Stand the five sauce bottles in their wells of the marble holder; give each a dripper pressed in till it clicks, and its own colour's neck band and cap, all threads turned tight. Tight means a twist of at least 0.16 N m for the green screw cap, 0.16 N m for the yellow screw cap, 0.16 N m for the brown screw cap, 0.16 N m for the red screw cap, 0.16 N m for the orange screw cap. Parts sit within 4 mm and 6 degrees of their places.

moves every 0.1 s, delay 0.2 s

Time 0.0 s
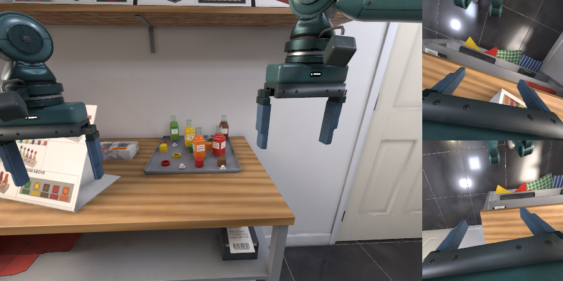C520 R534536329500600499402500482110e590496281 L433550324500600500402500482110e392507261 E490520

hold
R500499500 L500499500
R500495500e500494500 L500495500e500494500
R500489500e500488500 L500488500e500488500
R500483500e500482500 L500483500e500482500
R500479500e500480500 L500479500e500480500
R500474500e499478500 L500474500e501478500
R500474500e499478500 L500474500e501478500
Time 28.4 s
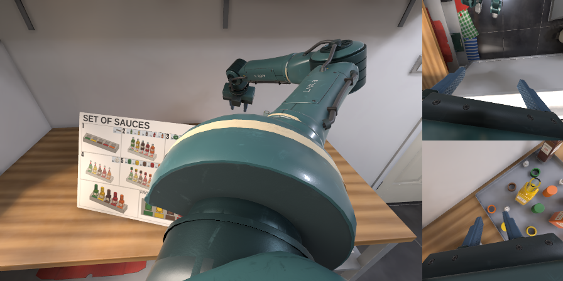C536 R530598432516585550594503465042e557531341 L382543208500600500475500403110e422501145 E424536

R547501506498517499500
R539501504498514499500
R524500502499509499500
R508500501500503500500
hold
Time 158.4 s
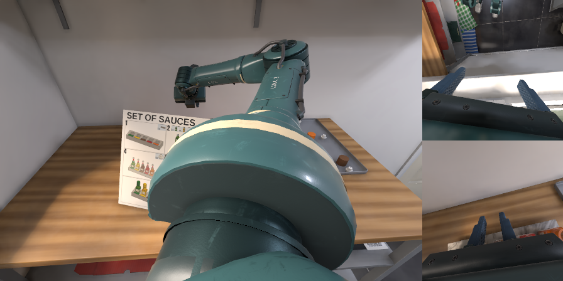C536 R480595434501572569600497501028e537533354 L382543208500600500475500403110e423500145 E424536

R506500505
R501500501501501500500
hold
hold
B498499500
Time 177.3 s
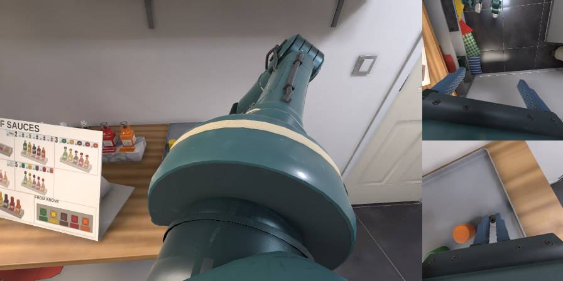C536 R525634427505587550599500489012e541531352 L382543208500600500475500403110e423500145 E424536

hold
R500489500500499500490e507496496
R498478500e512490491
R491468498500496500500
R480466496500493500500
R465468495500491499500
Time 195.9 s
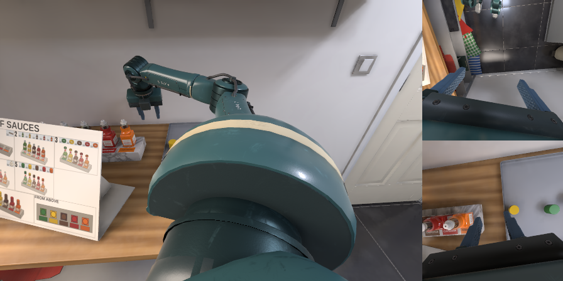C536 R442599415493594534598500519046e509554361 L382543208500600500475500403110e423500145 E424536

R554510506500503500500
R554510506
R554510506499502500500
R553510505499503500500
R553511505500503500500
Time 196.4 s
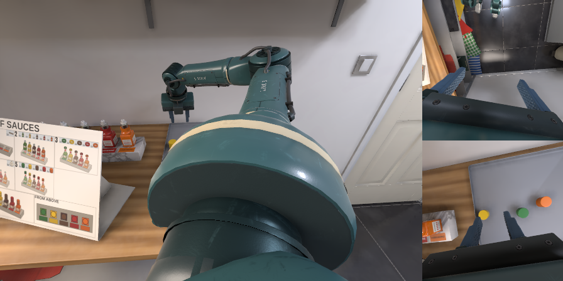C536 R470605418495594534599500515046e530536357 L382543208500600500475500403110e423500145 E424536

R553513505500502499500e519485488
R552516505500502499500e517492490
R547522505500503500500
R541528505
R527531503500502500500
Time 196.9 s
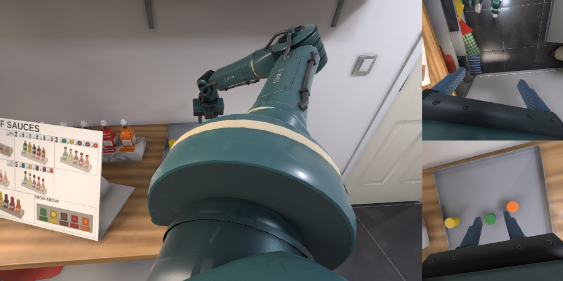C536 R497612421497594534599500510046e541526351 L382543208500600500475500403110e423500145 E424536

R515530502
R506520500
hold
hold
hold
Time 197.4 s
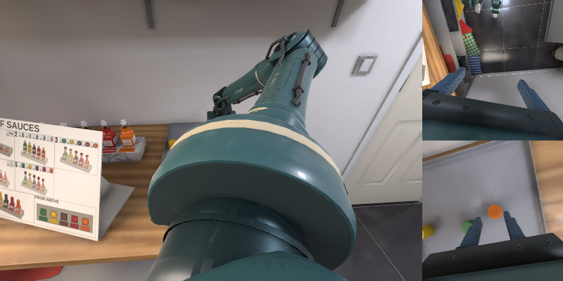C536 R508625422497594534600500508046e541529351 L382543208500600500475500403110e423500145 E424536

R501503506
R503506511
R503510511500501500500
R502512507
R501514503
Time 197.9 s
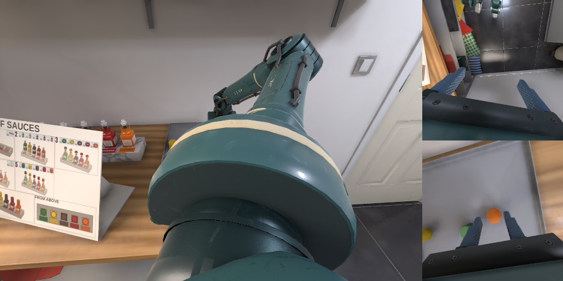C536 R508626424497594534600500508046e540530352 L382543208500600500475500403110e423500145 E424536

R500513501
R500509500
hold
hold
R500500500500500500481
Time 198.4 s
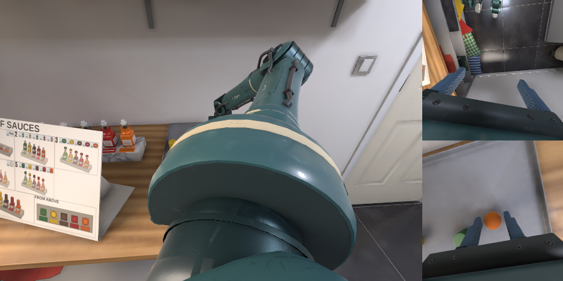C536 R509632426498594534600500507046e537534354 L382543208500600500475500403110e423500145 E424536

hold
hold
hold
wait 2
R500491500500500500490
R500481500500499500500
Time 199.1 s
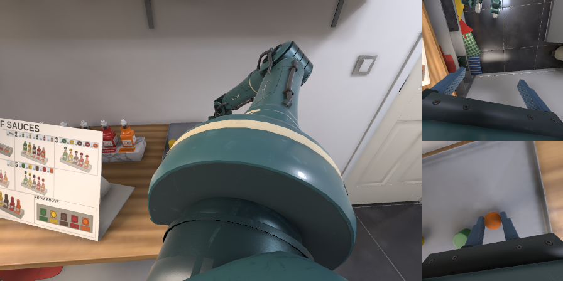C536 R509632426498594534600500507033e537534354 L382543208500600500475500403110e423500145 E424536

R503469497500494500500
R506463494500489500500
R510458491500486500500e527482480
R511455489500484500500e529483477
R513455488500483500500e528486476
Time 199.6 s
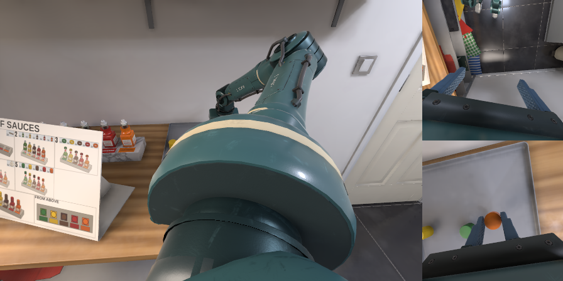C536 R510621424495594534599500515033e543528351 L382543208500600500475500403110e423500145 E424536

R513455488500483499500e525487476
R513455488499483500500e523491477
R513457488499484500500e520493479
R511465489500487500500e516496483
R508474492500490500500
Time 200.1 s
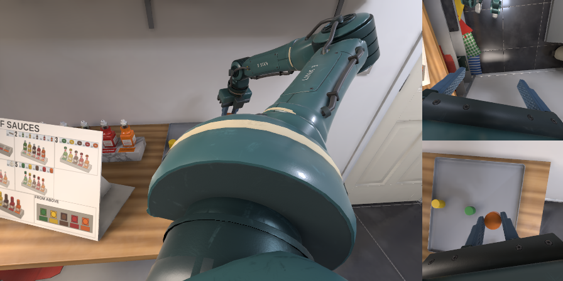C536 R516598419485594531590500543033e556521338 L382543208500600500475500403110e423500145 E424536

R504486496
R502496499500498500500
hold
hold
hold
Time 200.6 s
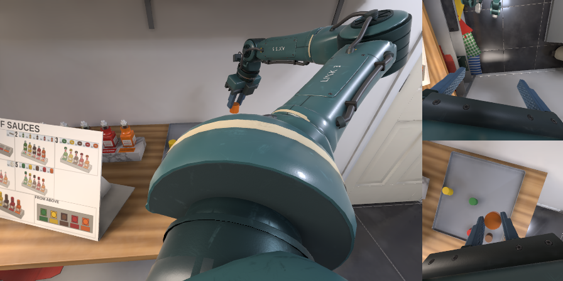C536 R519586415481594529583500556033e561520333 L382543208500600500475500403110e423500145 E424536

B505502500
B513504500
B523507500
B532510500
B540514500
R499499500 B548516500
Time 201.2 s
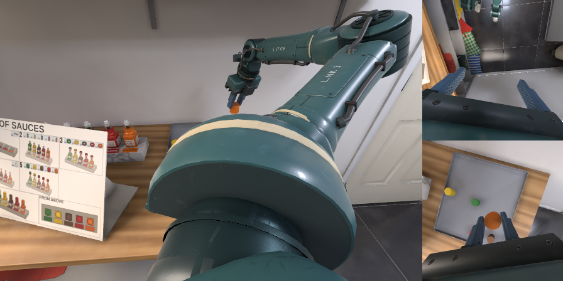C536 R519587415480594529583500556033e561520333 L382543208500600500475500403110e422500145 E424536

B554518500
B560519500
B565521500
B567522500
B568523500
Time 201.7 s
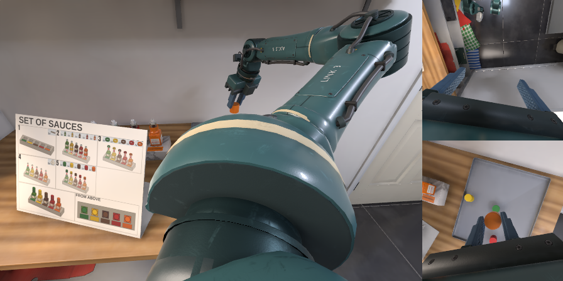C536 R519586415480594529583500556033e561520333 L382543208500600500475500403110e422500145 E424536

B568522500
B567522500
B564521500
B560520500
B555518500
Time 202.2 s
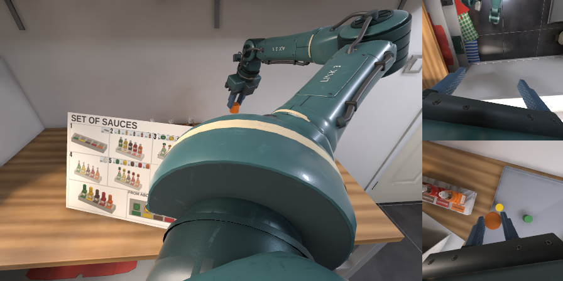C536 R519586415481594529583500556033e561520333 L382543208500600500475500403110e423500145 E424536

B548516500
B541513500
B533511500
B524508500
B514505500
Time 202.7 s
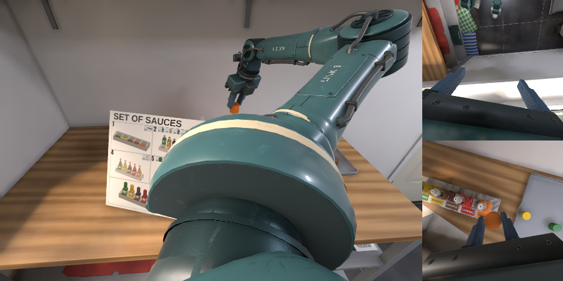C536 R520586415481594529583500556033e562520333 L382543208500600500475500403110e423500145 E424536

hold
hold
hold
hold
hold
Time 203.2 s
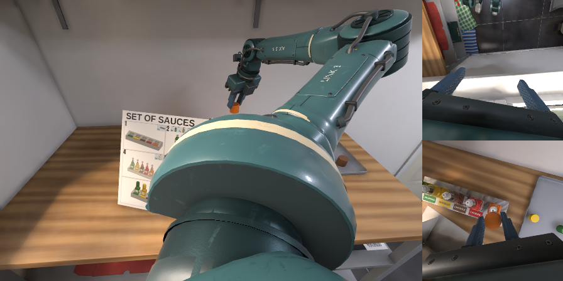C536 R520586415481594529583500556033e561520333 L382543208500600500475500403110e423500145 E424536

R499503497
R500508495
R500513496
R500515499
R499510500
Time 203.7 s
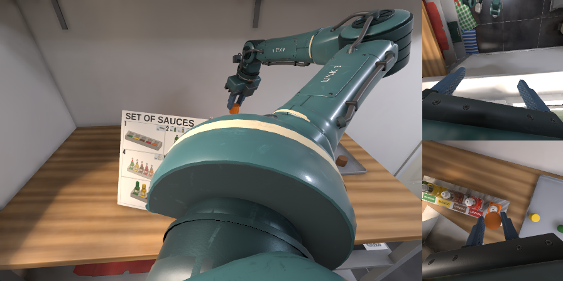C536 R519588414481594529583500556033e562520332 L382543208500600500475500403110e423500145 E424536

R500504500
hold
hold
hold
R496501507
R492502513
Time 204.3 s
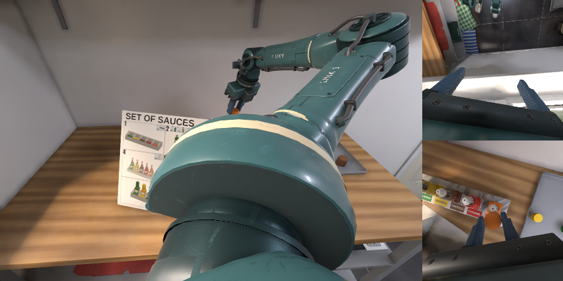C536 R519592414481594529583500556033e562520333 L382543208500600500475500403110e423500145 E424536

R492506513
R495509508
R498510503
R499510501
R500511500
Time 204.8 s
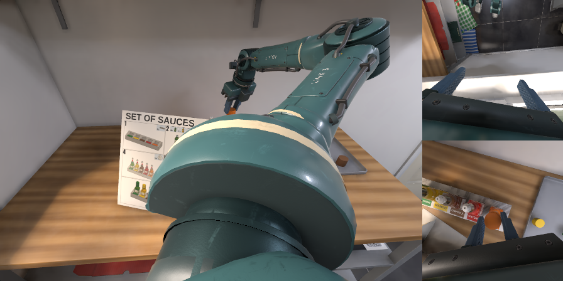C536 R517594418481594529583500556033e559523337 L382543208500600500475500403110e423500145 E424536

R500510500
R500506500
hold
hold
R500503500
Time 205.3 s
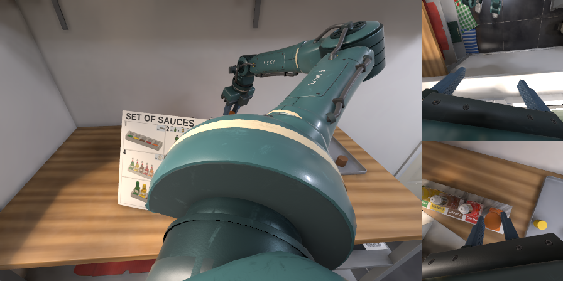C536 R517597419480593530583500556033e558524338 L382543208500600500475500403110e423500146 E424536

R500500500
R500499501
R501499501
R501500500
R500502500
R500504500
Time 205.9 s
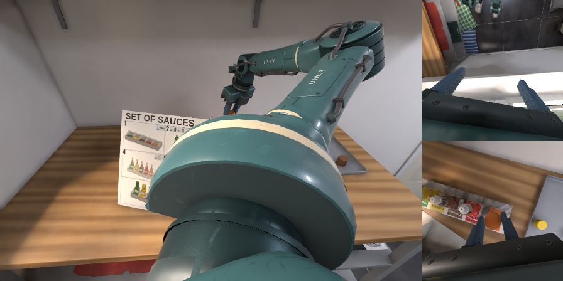C536 R517597419481594529583500556033e558523338 L382543208500600500475500403110e423500145 E424536

R500505500
R500503500
hold
hold
R500502501500518500500
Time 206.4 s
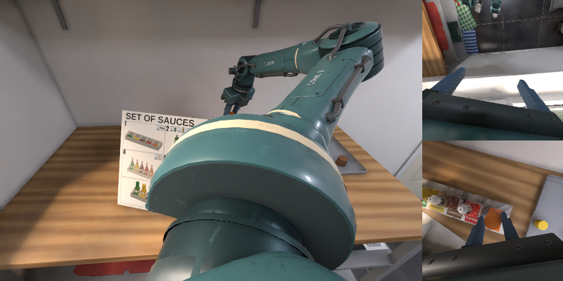C536 R517599419480594529583500556033e558524338 L382543208500600500475500403110e423500145 E424536

R501502501500536500500e486479503
R501502500500545500500
R500502500499546501500
R500502500499546501500e474485512
R500502500499547501500
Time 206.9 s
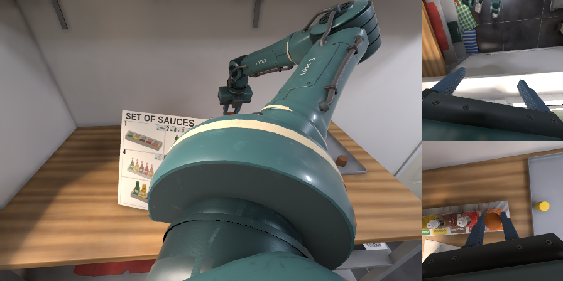C536 R517598419496594535599500511033e553517339 L382543208500600500475500403110e423500145 E424536

R500502500499546501500
R500502500500546502500
R500502499500546502500
R500503499500546502500
R500503500500546502500e483517515
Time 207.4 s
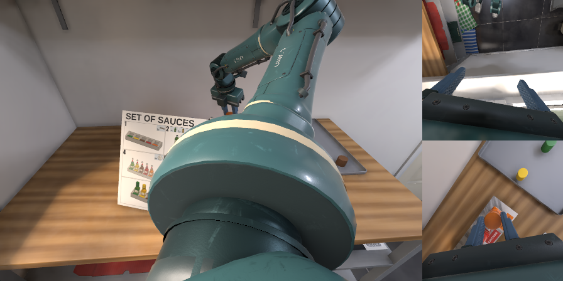C536 R518599419523594526576500435033e540513346 L382543208500600500475500403110e423500145 E424536

R500503499500545502500
R500503499500539502500
R499503500501531501500
R499503500501518501500
hold
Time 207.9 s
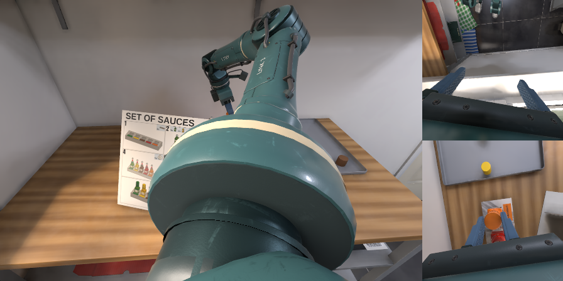C536 R519598418534594504511500401033e531519353 L382543208500600500475500403110e423500145 E424536

hold
R500500500500500500500
hold
hold
hold
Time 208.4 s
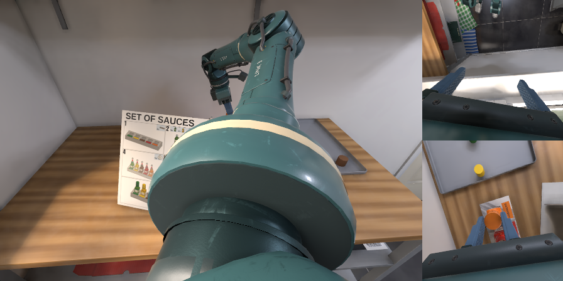C536 R519598418535594500500500400033e529521354 L382543208500600500475500403110e423500145 E424536

R500500501500500500511
hold
hold
hold
R500501499500498501500
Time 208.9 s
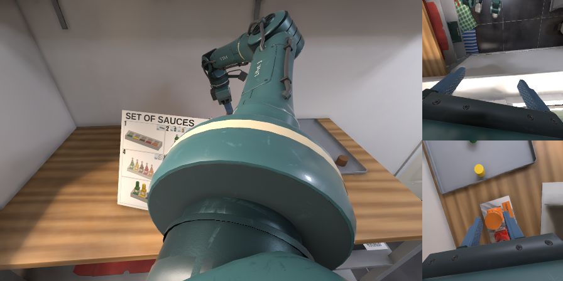C536 R519598418534594500500500400044e529521354 L382543208500600500475500403110e423500145 E424536

R499505501499481506500
R499508502498459512500
R499507501495447515500
R499503500492445515500
R498501500490444512500
R499501499490443508500
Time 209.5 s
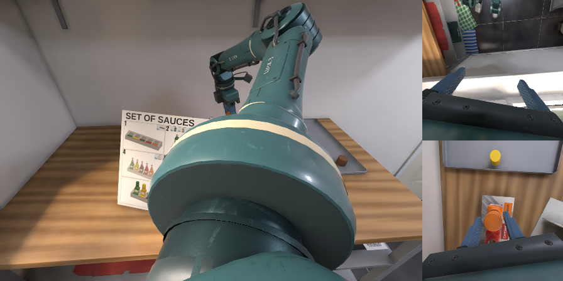C536 R518601418518598509545500411044e537519350 L382543208500600500475500403110e423500145 E424536

R499501499492441504500e507519502
R500500499497440501500
R500500500500440499500
R500500500501439498500
R500500500500440499500
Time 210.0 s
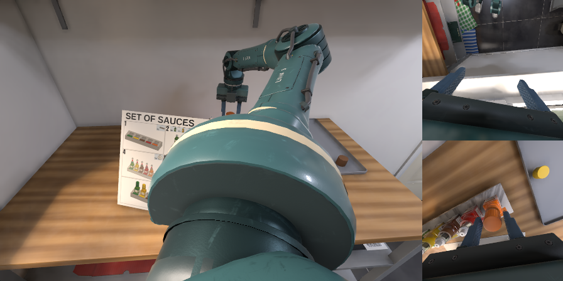C536 R517601418499600500600501493044e543526350 L382543208500600500475500403110e423500145 E424536

R500500500500439499500
R500500500501440499500
R500500499501439499500e504506500
R500500500500439499500
R500500500500440499500
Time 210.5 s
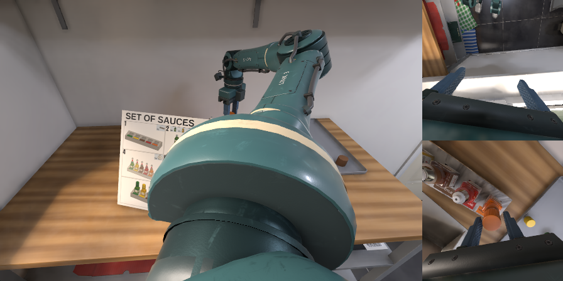C536 R517601418500600501554500584044e544528350 L382543208500600500475500403110e423500145 E424536

R500500500500439499500
R500500500501439499500e504506499
R500500500501439499500
R500500500500440499500
R501500500500440499500
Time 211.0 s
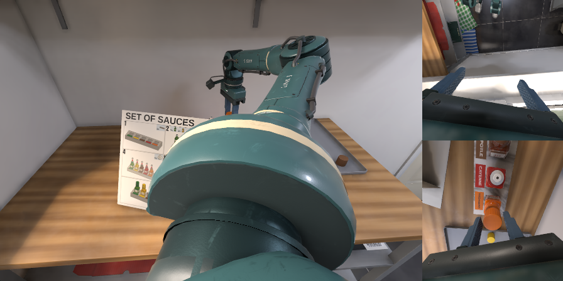C536 R518601418500600501450499586044e545531350 L382543208500600500475500403110e423500145 E424536

R500500500500440499500
R500500500500447499500
R500500500500456499483e502507500
R500500500500472500500
R500500500500488500500
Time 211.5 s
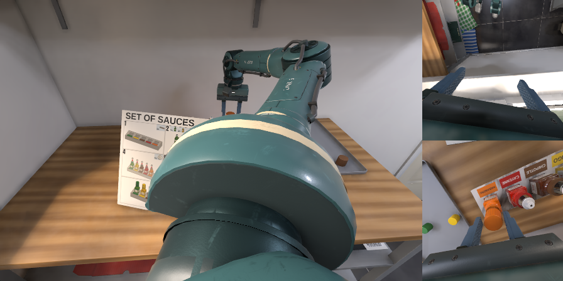C536 R518601418500600500400500501044e546532350 L382543208500600500475500403110e423500145 E424536

hold
R500500500500501500500
R500501500500518500500
R501501500500541501500
R501501500500557501490
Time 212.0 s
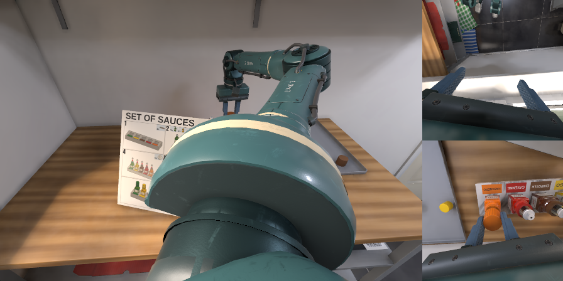C536 R517601418500600500403500476033e547534350 L382543208500600500475500403110e423500145 E424536

R500501500499561501500
R500501501499563501500
R499501501500562501500e499498500
R499501500500561501500
R499501500500561501500
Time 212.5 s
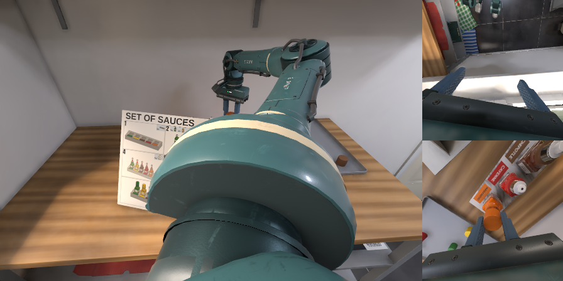C536 R518601418500600500422500563033e545532350 L382543208500600500475500403110e423500145 E424536

R500501501500562502500
R500501501501562502500
R500501501501562501500
R500501501501562501500e499495500
R500501501501562501500
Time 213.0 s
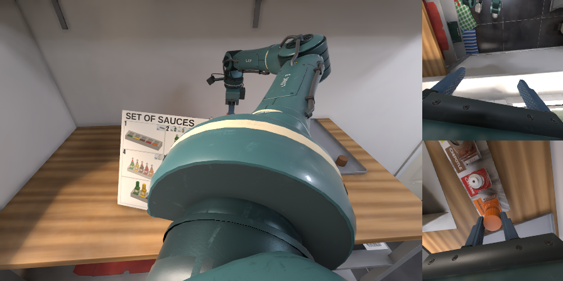C536 R518601418500600500521500598033e544529350 L382543208500600500475500403110e423500145 E424536

R500501501500562501500
R500501501500562500500e497496500
R500501501500562500500
R500501501500562501500
R500501501500562501500
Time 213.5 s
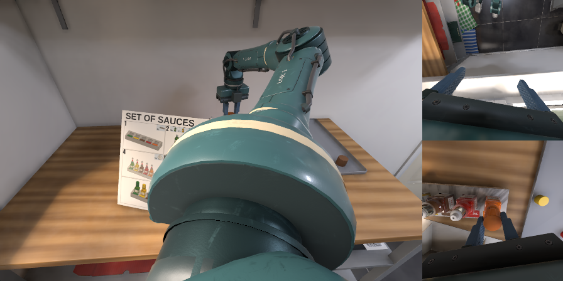C536 R518601418500600500597500525033e543527350 L382543208500600500475500403110e423500145 E424536

R500501501500562501500
R500501501500562501500e497495500
R500501501500562501500
R499501501501561501500
R499501501501561501500
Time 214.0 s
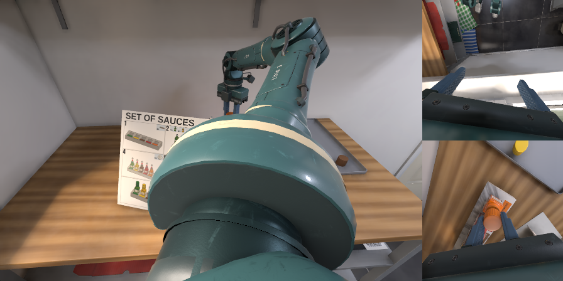C536 R518601418500600500566500425033e540524350 L382543208500600500475500403110e423500145 E424536

R499501501501562501500
R500501501501562501500e495493500
R500501501501561501500
R500501501501554501500
R500501501501545501500
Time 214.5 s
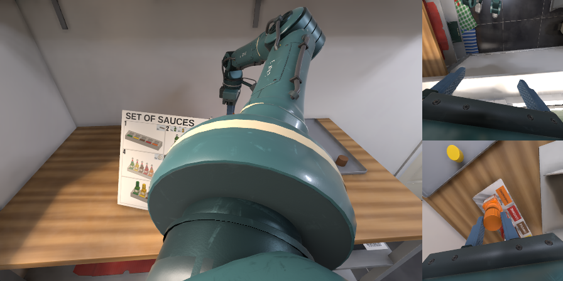C536 R518602418500600500463500407033e537520351 L382543208500600500475500403110e423500145 E424536

R500501501500529501500
R500500501500512500500
hold
hold
R500500500501500500511
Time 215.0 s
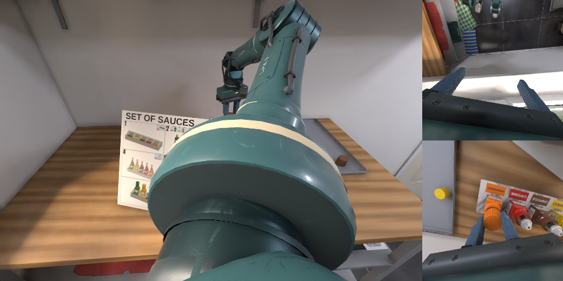C536 R518602418500600500414500449033e534518351 L382543208500600500475500403110e423500145 E424536

hold
hold
hold
hold
R500500500500483500500
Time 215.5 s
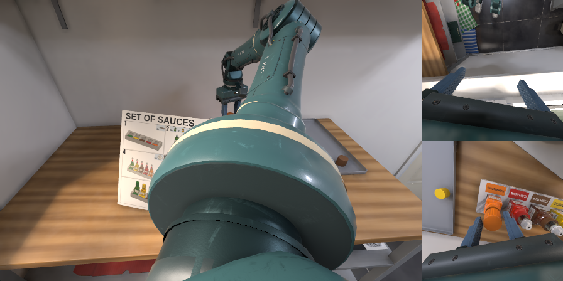C536 R518602418500600501414500449044e534517351 L382543208500600500475500403110e423500145 E424536

R500500500500459500500
R501501500500443499500e510510500
R501500500501439499500
R500500500501438499500
R500500500500438499500
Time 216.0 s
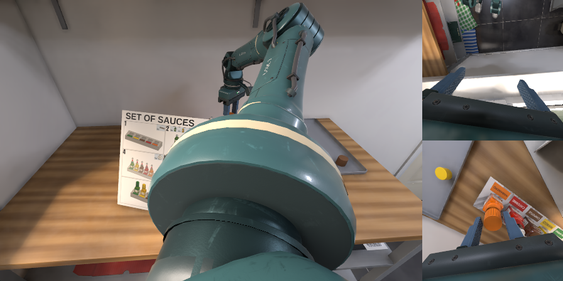C536 R518602418500600500446500416044e536519351 L382543208500600500475500403110e423500145 E424536

R500501500500438499500
R500500501501439499500
R500500500501438499500e507507499
R500500500500438499500
R500500500500438499500
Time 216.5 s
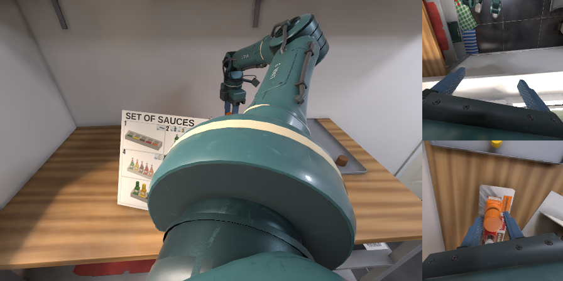C536 R518602418500600501551501414044e540523350 L382543208500600500475500403110e423500145 E424536

R500500500501439499500
R500500500501438499500e506507499
R500500500501438499500
R500500500500438499500
R500501500500438499500
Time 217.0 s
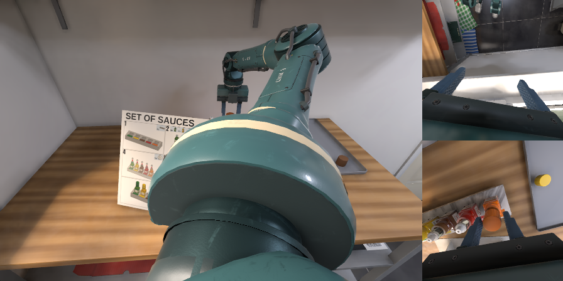C536 R518602418500600501600500508044e543526350 L382543208500600500475500403110e423500145 E424536

R500500500500438499500
R500500499501438499500e505507499
R500500499501439500500
R500500500500438499500
R501500501500438499500
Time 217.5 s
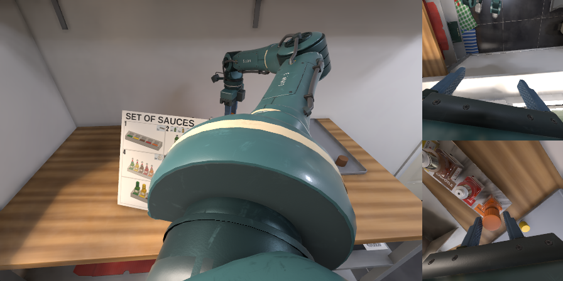C536 R518602418500600500538500592044e544529350 L382543208500600500475500403110e423500145 E424536

R500500500500438499500
R500500500501438499500
R500500500501438499500e503506500
R500500500500439499500
R500500500500438499500
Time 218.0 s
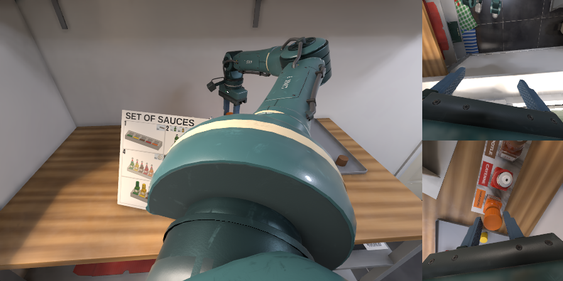C536 R518602418500600501434500575044e545531350 L382543208500600500475500403110e423500145 E424536

R501500500500445499500
R500500500500455500483
R500500500500471500500
hold
hold
